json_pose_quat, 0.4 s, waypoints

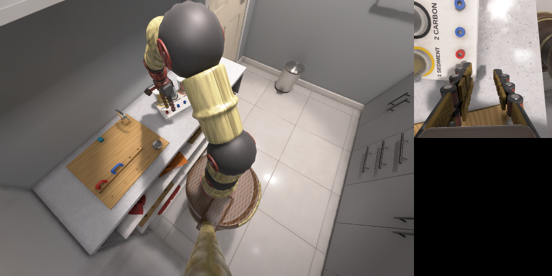R 481 -195 135, -2 0 -100, -97 22 2, 34. Base. Camera 10 137 795, 25 -38 -89, -83 -55 0
{"arm": {"position": [0.481, -0.195, 0.135], "rotation": [0.009, 0.624, -0.782, -0.004], "gripper": 0.034}, "base": [0.000, 0.000, 0.000]}

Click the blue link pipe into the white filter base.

{"arm": {"position": [0.492, -0.044, 0.133], "rotation": [0.004, 0.654, -0.757, -0.003]}}
